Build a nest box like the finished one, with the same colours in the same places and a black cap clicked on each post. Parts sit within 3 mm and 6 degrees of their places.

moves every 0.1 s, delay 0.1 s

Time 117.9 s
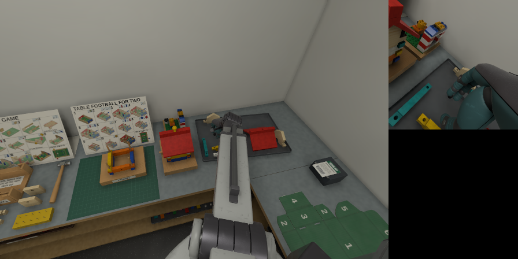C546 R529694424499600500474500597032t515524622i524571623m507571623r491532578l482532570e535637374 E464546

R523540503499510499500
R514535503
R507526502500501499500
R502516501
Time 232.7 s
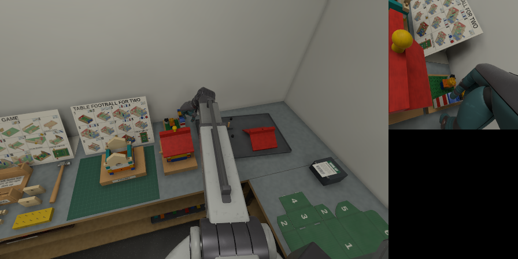C546 R491677440508599511413502550014t515524622i515570623m506536587r491531579l482532570e511625398 E464546

R548512519503491499500
R548514519503491499500
R548516518503492499500
R547518517503492499500
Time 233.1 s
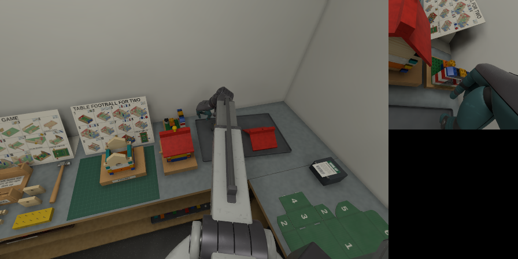C546 R513683448507598516407500537014t515524622i515570623m506536587r491531578l482532570e531630408 E464546

R546520517503491499500
R545523517503491499500
R543527516503491499500
R540531514503491499500
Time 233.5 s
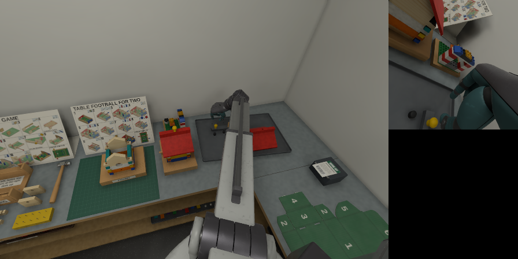C546 R533692456505597522403499524014t515524622i515570623m506536587r491531578l482532570e550638417 E464546

R533537512502492499500
R526540509502494499500
R517538506501496499500
R509533503
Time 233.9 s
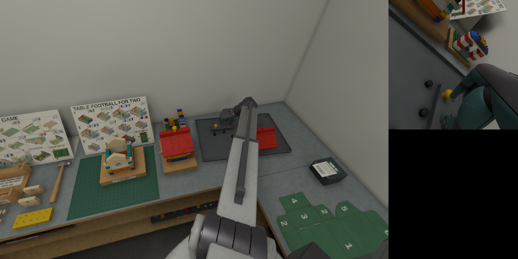C546 R547709461503597526401499513014t515524622i515570623m506536587r491531578l482532570e565652424 E464546

R503523501
R500513500
R499505500
hold
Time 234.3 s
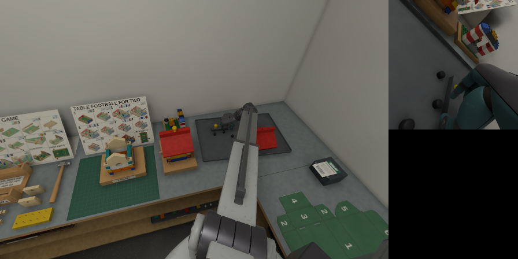C546 R549718461503597526401500512014t515524622i515570623m506536587r491531578l482532570e567662426 E464546

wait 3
R498500500
R497500500
hold
hold
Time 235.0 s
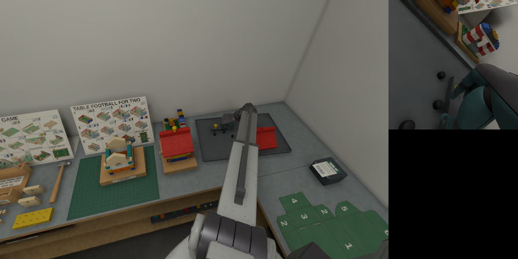C546 R548718461503597525401500512014t515524622i515570623m506536587r491531578l482532570e567662426 E464546

hold
R502498498500498500500
R506496495500496500500
R514496490500492500500
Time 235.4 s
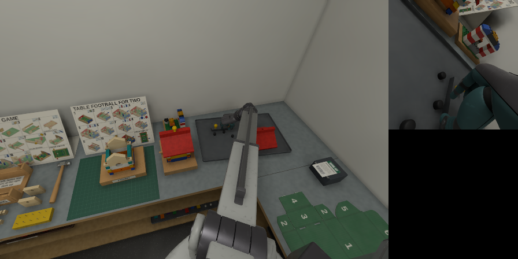C546 R549717460502597526401500510014t515524622i515570623m506536587r491531578l482532570e567662426 E464546

R521497485500488500500
R523500484500487500500
R520502486500489499500
R513504490499492499500
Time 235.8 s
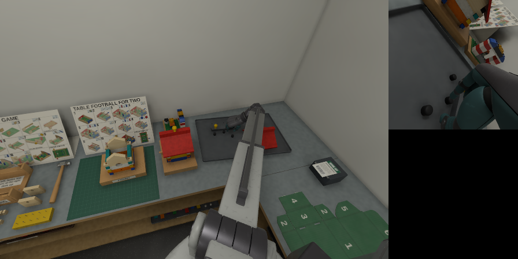C546 R558717454498596526400500493014t515524622i515570623m506536587r491531578l482532570e576661424 E464546

R506504495499495500500
hold
hold
R499500500
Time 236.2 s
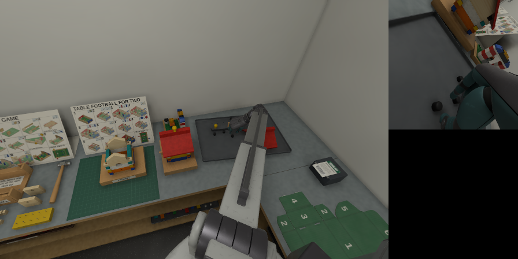C546 R561718452496597526401500487014t515524622i515570623m506536587r491531578l482532570e580662424 E464546

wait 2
R499499500500502500500
R500498500499504500500
R500497499497508500500
R500497498496511500500
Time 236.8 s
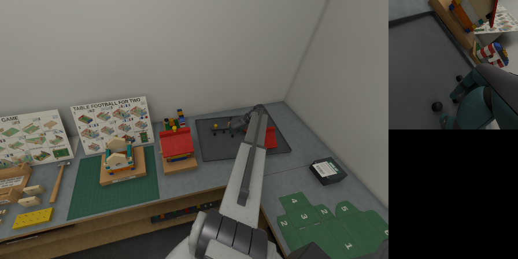C546 R561717452497597524400500492014t515524622i515570623m506536587r491531578l482532570e580662423 E464546

R501496498495514500500
R502496497494516501500
R503496496494517501500
R503496496494517501500
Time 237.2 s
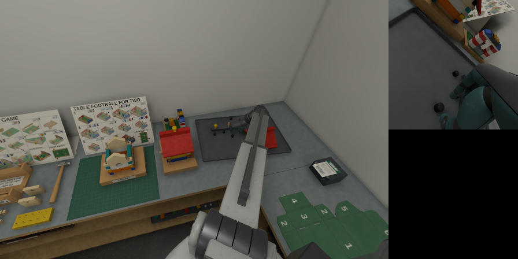C546 R562716450501599516401499514014t515524622i515570623m506536587r491531578l482532570e579660420 E464546

R503497496494517501500
R503498496495517501500
R503498497495517502500
R502498497495516502500
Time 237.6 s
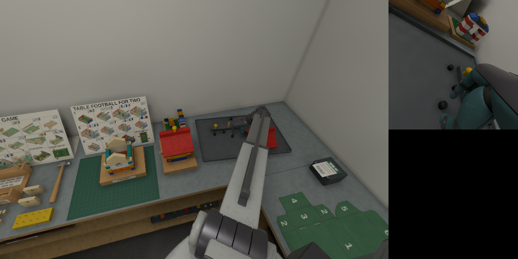C546 R564715448502600507408499540014t515524622i515570623m506536587r491531578l482532570e579659415 E464546

R502499498496513501500
R501500498497511501500
R500501499498508501500
R500501500499504501500
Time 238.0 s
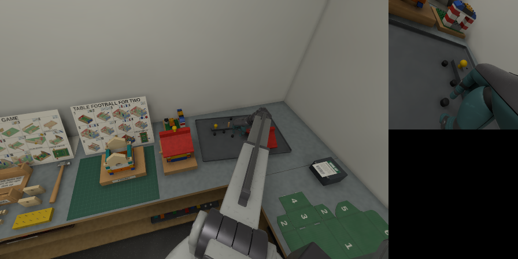C546 R565715446500600501418500557014t515524622i515570623m506536587r491531578l482532570e579658412 E464546

R500500500
hold
hold
hold
R499505501
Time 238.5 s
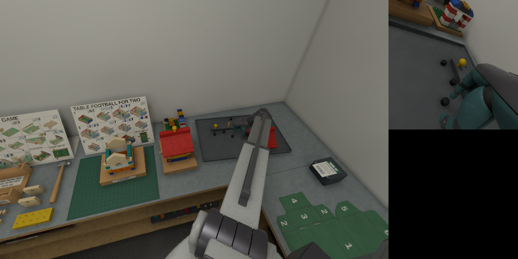C546 R565715446500600500419500559014t515524622i515570623m506536587r491531578l482532570e579658411 E464546

R499510501
R499513501
R500514500
R500512500
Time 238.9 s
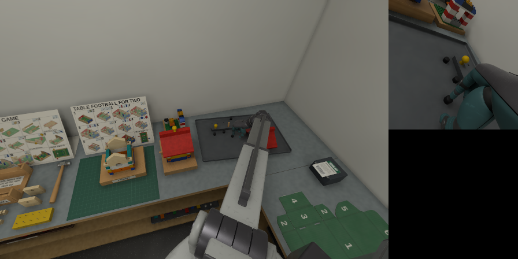C546 R565719446500600500419500559014t515524622i515570623m506536587r491531578l482532570e580661411 E464546

R499508501
R498504503
R498501504
R498501506
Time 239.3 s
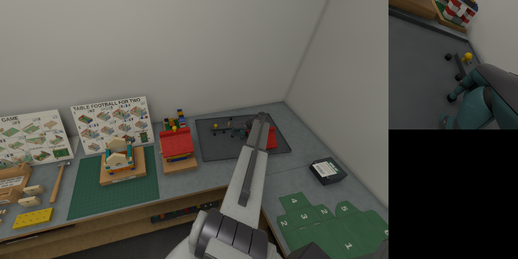C546 R565722447500600500419499559014t515524622i515570623m506536587r491531578l482532570e580665412 E464546

R498501507
R498501508i499501500
R498501508
R498501508
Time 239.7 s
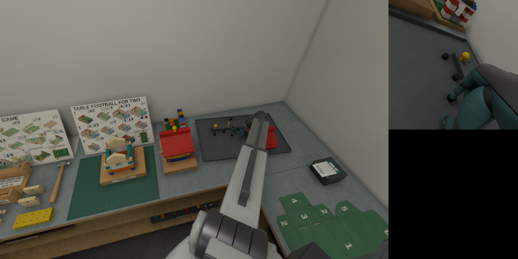C546 R565722450500600500419499559014t515524622i515569623m506536587r491531578l482532570e580665415 E464546

R498501507
R498501507i500501500
R498501507
R498501505
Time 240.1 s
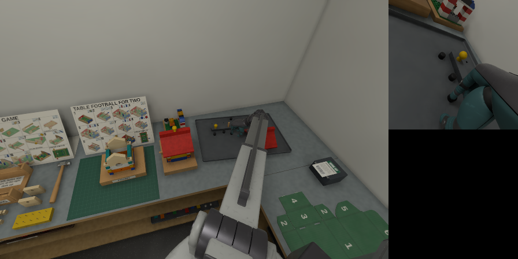C546 R564722453500600500419499559014t515524622i515569623m506536587r491531578l482532570e579665417 E464546

Ri500502500
R499498500
R499496499
R499496500i500500501
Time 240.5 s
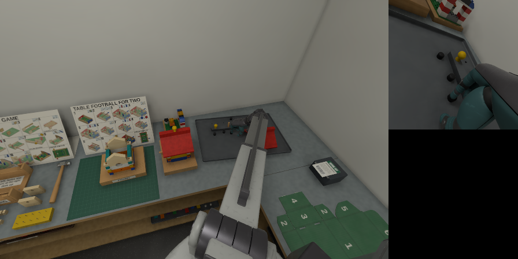C546 R564722453500600500419499559014t515524622i515571623m506536587r491531578l482532570e579665418 E464546

hold
Ri500499500
hold
R499499500
R499495500
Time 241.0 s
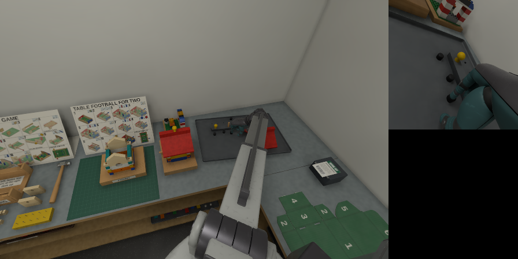C546 R564721453500600500419500559014t515524622i515570623m506536587r491531578l482532570e579664418 E464546

R499492500
R498492500500497500500
R496494499500494500500
R494497498500491500500
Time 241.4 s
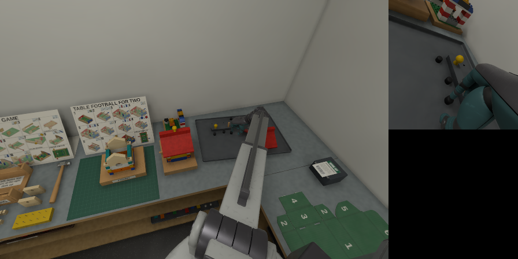C546 R564718453500600501417499556014t515524622i515570623m506536587r491531578l482532570e579661418 E464546

R493499498499489500500
R493501499499489500500
R495501499500491500500
R496501499500495500500
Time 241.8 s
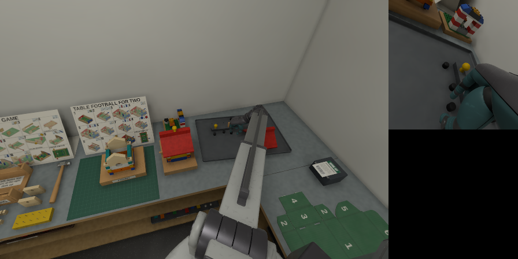C546 R561718452500600500409500542014t515524622i515570623m506536587r491531578l482532570e579661421 E464546

R497501500500497500500
hold
hold
hold
R497499501500499499500
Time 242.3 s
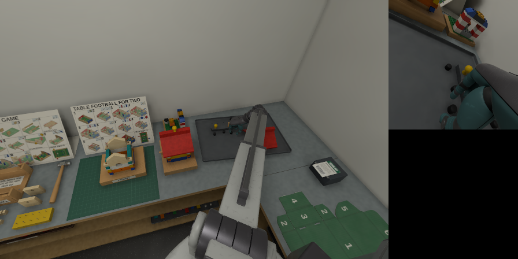C546 R561718452500600500408500539014t515524622i515570623m506536587r491531578l482532570e578661422 E464546

R495498503501497499500
R489497507503494499500
R483497511505492499500
R479498514505490498500
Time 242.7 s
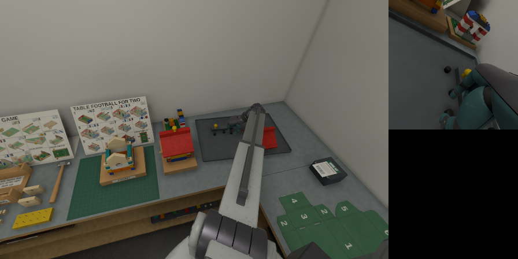C546 R557717454501600503405500532014t515524622i515570623m506536587r491531578l482532570e576661424 E464546

R478500515506489498500
R480503513505490499500
R485504509504492499500
R490503506503495499500
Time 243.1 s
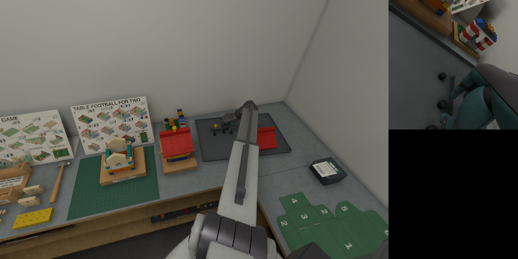C546 R549718460502599511402500518014t515524622i515570623m506536587r491531578l482532570e569661430 E464546

R494502503502497500500
hold
hold
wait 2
R500504500
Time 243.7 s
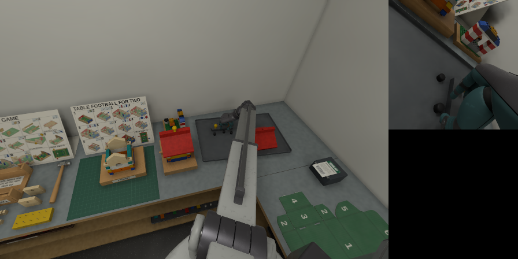C546 R547718461502599514401500514014t515524622i515570623m506536587r491531578l482532570e567662431 E464546

R500508500
R500512501
R499514501t500502500i500499500
R499512500t499505500i500495500
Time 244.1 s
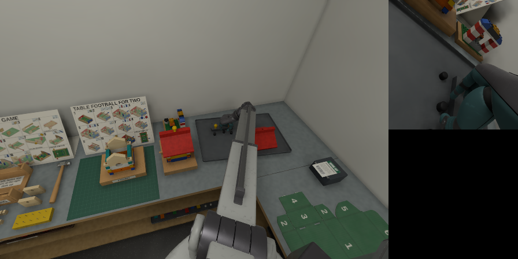C546 R547722461501599514401500514014t515524622i515570623m506536587r491531578l482532570e567665431 E464546

R499508500t500508500i501492499
R499504500i501495499
Rt500504500i500497500
Rt500504500i499501500
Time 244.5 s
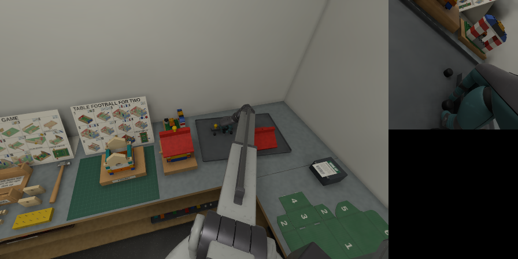C546 R547725461502599514401500514005t515530622i516563622m506536587r491531578l482532570e567668432 E464546

Rt500505500i500498500
Ri500499500
Rt501502499
Rt501507498i501495499m500499498r500500498l500500499
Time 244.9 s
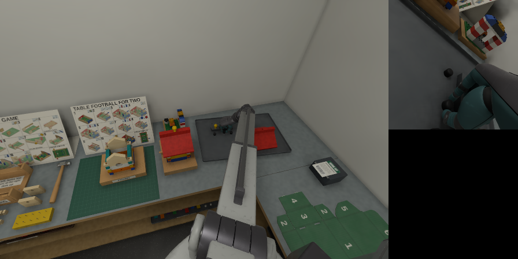C546 R547725461502599514401500514003t514532623i516563622m506536587r491531578l482532570e567668432 E464546

Rt501508497i501493499m500498496r500499496l501499496
R499500501m500498496
R499499501m500498496r500499496l502499496
R499495500t501508498i501494499m500498496r500499496l501500496
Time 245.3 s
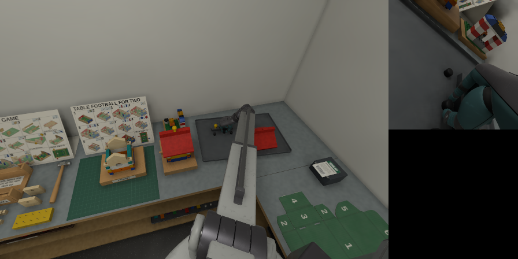C546 R547725461502599514401500514000t515533622i516561622m506535584r492531575l482531567e567668432 E464546

R499493500m500498496r500499496l501500496
R499495500m501499496r500499496
Rm501499496r500499496l501500497
hold
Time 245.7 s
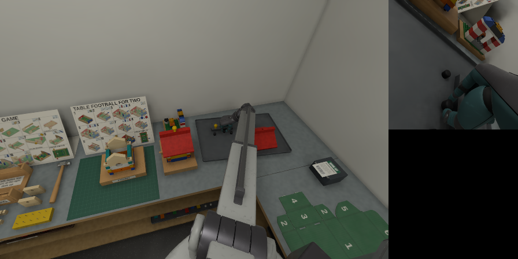C546 R547723461502599514401500514000t515533622i516561622m506532579r492529571l483531562e567666431 E464546

Rt501507498m500500497r500500496
R499499500
R499494500
R496487500500501500500
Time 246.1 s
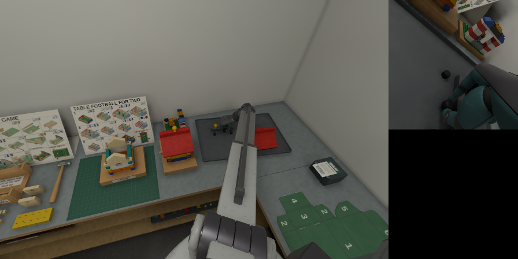C546 R547723461502599514401500514000t515533622i516561622m507532575r492529568l483531560e567666431 E464546

R488478498500504500500
R480471496500507499500
R470467493500508499500
R463466491500509500500
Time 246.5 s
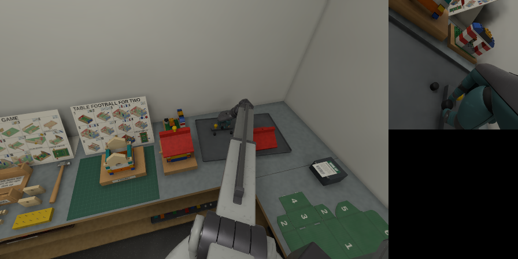C546 R541712460503599514402500521000t515533622i516561622m507532575r492529568l483531560e562658428 E464546

R460467489500509500500
R458469488500509500500
R457471487500509501500
R457472486500509501500
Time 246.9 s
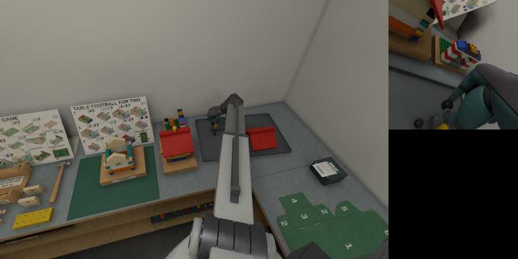C546 R524698455505599513406501535000t515533622i516561622m507532575r492529568l483531560e546645419 E464546

R457473484500509500500
R457474483500508500500
R457475483500508500500
R456477482500508500500
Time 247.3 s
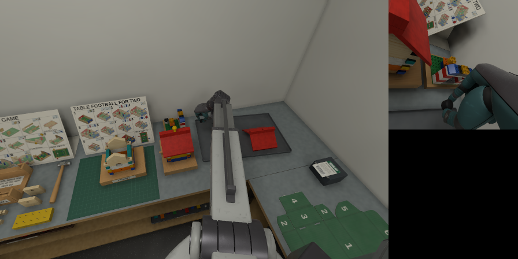C546 R505685447507599512412501547000t515533622i516561622m507532575r492529568l483531560e528634408 E464546

R456478481500508500500
R456479480500509501500
R456480479500509501500
R456481478500509500500
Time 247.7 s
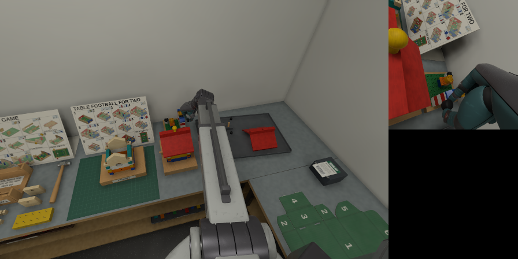C546 R486676438509599511419500558000t515533622i516561622m507532575r492529568l483531560e510625396 E464546

R456482477500509500500
R456484476499509500500
R456487475499509501500
R456489474500509501500
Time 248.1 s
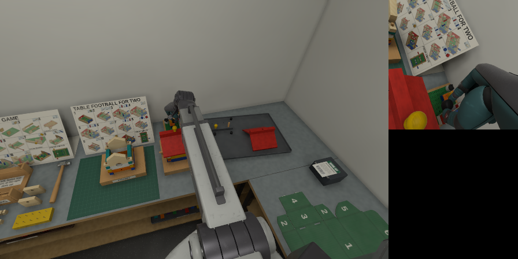C546 R466668428511599510428501569000t515533622i516561622m507532575r492529568l483531560e492619384 E464546

R457491473500509500500
R457493472500509501500
R457497471500510501500
R457501470499510501500
